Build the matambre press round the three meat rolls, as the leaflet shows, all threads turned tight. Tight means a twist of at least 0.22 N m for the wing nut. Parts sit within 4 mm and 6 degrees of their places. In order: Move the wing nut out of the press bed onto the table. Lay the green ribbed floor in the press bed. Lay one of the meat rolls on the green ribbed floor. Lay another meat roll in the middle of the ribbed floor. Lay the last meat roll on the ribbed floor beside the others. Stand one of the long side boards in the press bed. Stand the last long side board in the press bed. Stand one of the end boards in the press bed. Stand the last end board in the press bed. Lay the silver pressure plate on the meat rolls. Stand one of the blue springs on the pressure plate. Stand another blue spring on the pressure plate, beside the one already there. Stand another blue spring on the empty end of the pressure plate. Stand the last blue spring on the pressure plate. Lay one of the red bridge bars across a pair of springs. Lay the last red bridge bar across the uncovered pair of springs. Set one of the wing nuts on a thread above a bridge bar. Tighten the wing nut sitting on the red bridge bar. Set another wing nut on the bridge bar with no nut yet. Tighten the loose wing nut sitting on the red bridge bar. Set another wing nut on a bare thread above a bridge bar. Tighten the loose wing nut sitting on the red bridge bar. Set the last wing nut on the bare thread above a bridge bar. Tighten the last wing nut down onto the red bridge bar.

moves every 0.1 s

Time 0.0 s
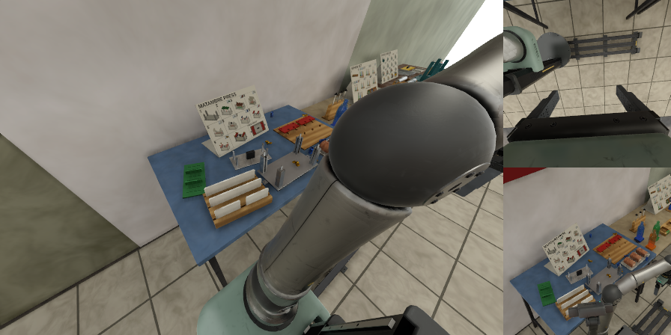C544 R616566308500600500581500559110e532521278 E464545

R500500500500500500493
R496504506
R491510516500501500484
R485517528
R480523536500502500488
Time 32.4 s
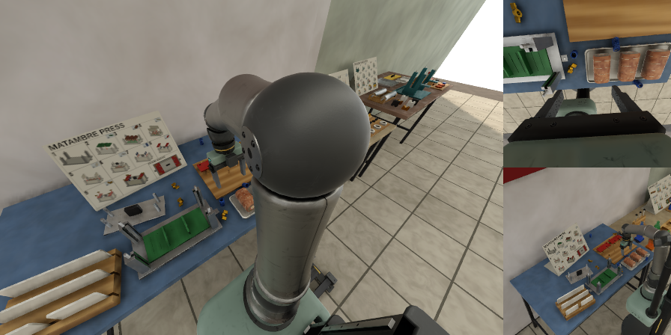C544 R484613349508599488581500559092e510520278 E464545

R500500499 B500468500
B500475500
B500481501
B500488500
B500494500
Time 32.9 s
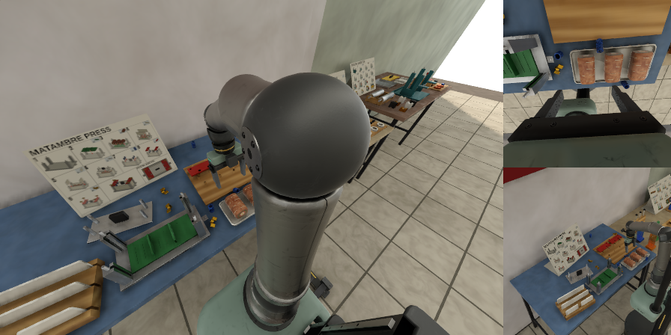C544 R484613349508599488581500559092e511520279 E464545

hold
hold
hold
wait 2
E513501
E540504
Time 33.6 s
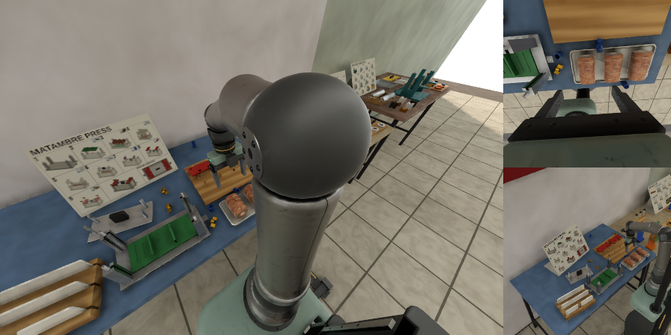C544 R485613349508599488581500558092e512520279 E464545

E574508
E604511
E622513
E626513
E614512
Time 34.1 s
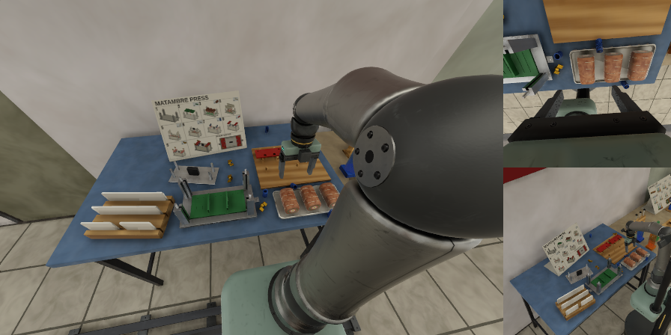C548 R548612341501599485600500509092e536518267 E495548

E587509
E552505
hold
hold
hold
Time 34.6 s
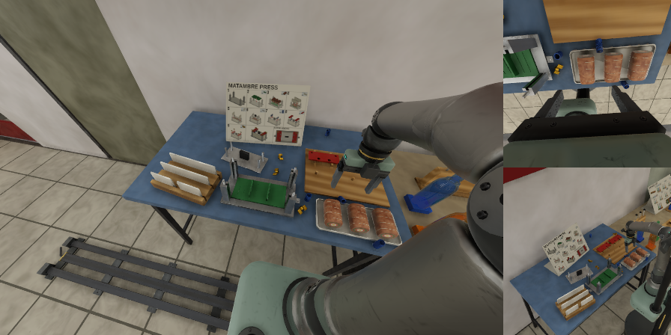C549 R580611322497599486598500479092e546518255 E512550

hold
hold
hold
R500508499500500500490
R499518498500501500484
R498529497
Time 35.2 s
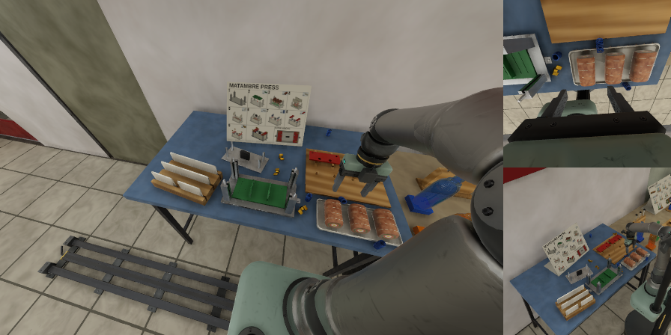C549 R580617322497599486597500478076e547518256 E512550

R498536496500501500500
R499534496
R499528497
R499519498
R500511499
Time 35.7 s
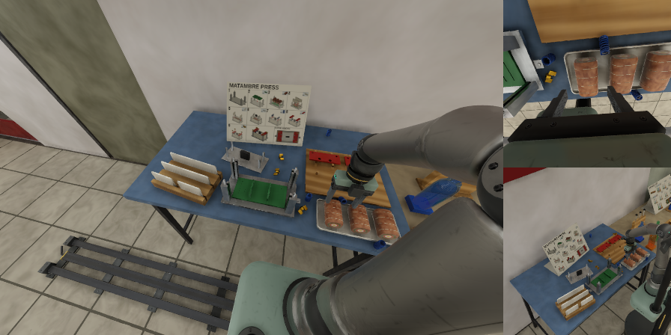C549 R579632320496599486597500477076e554519261 E512550

R500505499
hold
hold
R500511500
R500523499
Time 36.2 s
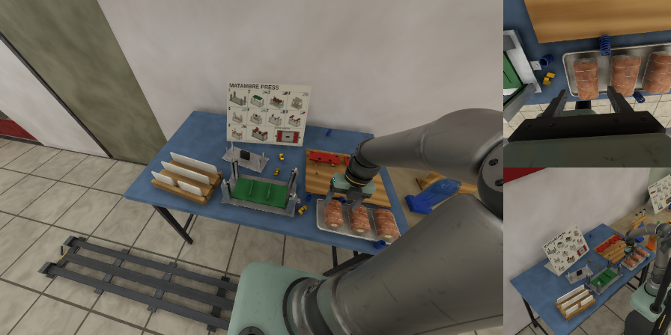C549 R579636320497599486597500477076e556519263 E512550

R500529498
R500530497
R500525498
R500517499
R500508499
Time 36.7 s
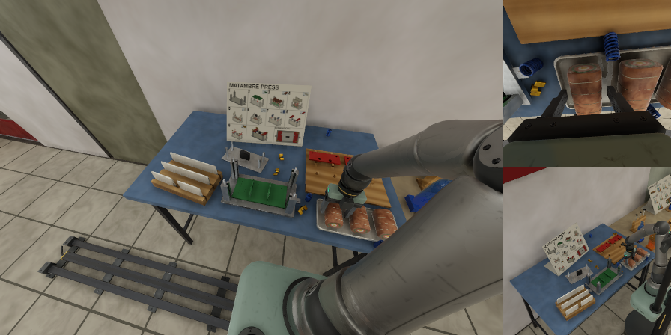C549 R579649319496599486597500477076e564522270 E512550

hold
hold
R499499500500500500468
hold
R500500500
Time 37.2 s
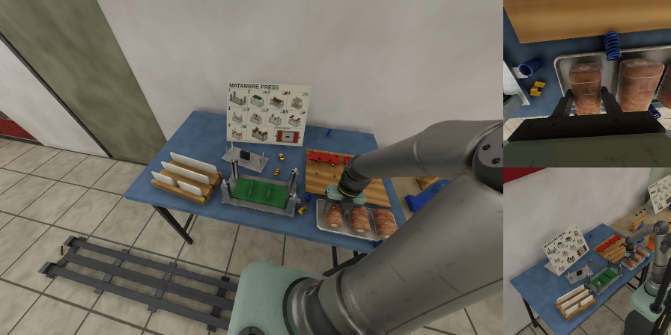C549 R579649319497599486597500477049e564522270 E512550

hold
hold
hold
R500487500
R500473500
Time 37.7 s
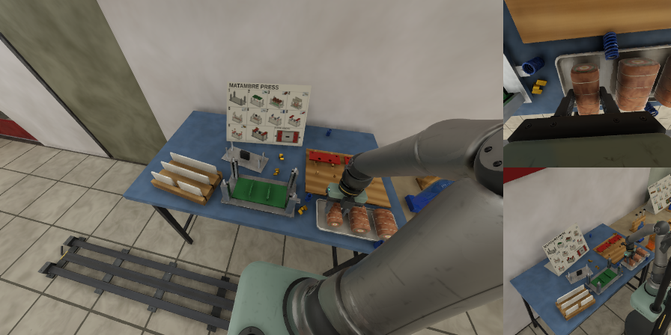C549 R579645318496599486597500477046e563522269 E512550

R500459500
R500450501
R499446501
R496447501
R485453505
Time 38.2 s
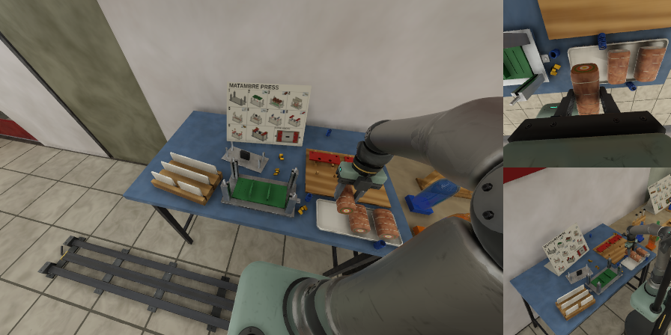C549 R577618319497599486597500477046e547518256 E512550

R472462510
R461477514
R454490516
R450497518
R450499518
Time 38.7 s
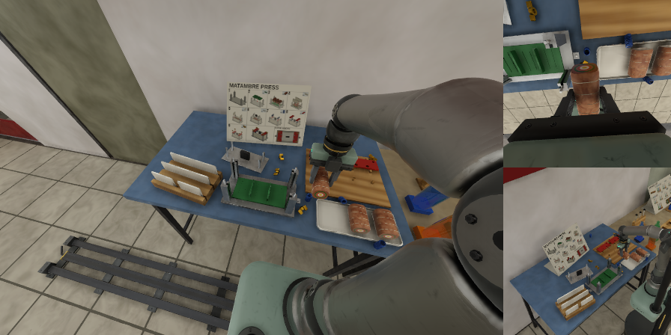C549 R554609328497599485597500477046e541518253 E512550

R450500517
R450500517
R450500518
R450499518
R450499518e515505528
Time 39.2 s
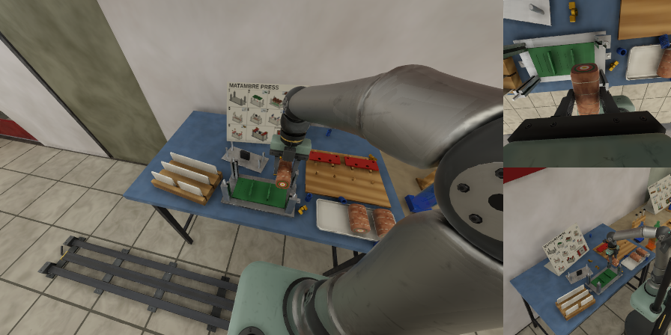C549 R526609337497599485597499477046e545519262 E512550

R450500518e515507533
R451500518
R449501517
R452507516
R457517515
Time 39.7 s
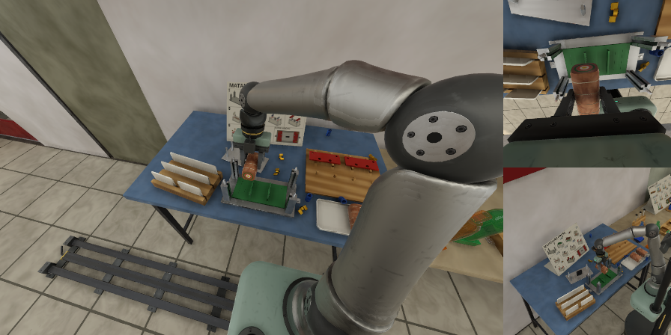C549 R499612347497599485597500477046e550524282 E512550

R470532511
R484544506
R495547502
R500545500e502513523
R502539500
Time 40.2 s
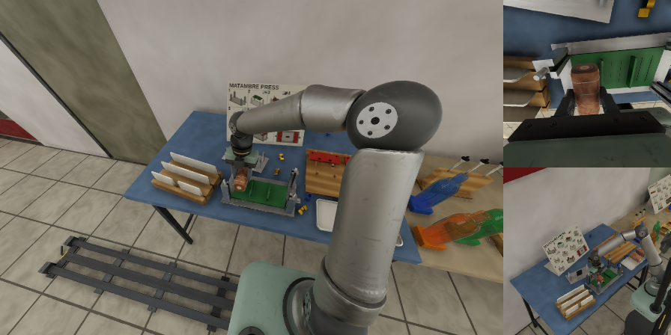C549 R493635349497599485597500477046e549532299 E512550

R501533500
R500524499
R501516500
R501507500
R500501500
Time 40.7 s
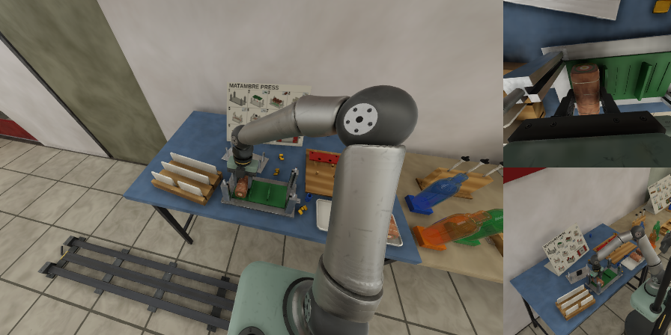C549 R493645349496599486597500477046e548536305 E512550

hold
hold
R500500500500500500516
hold
hold
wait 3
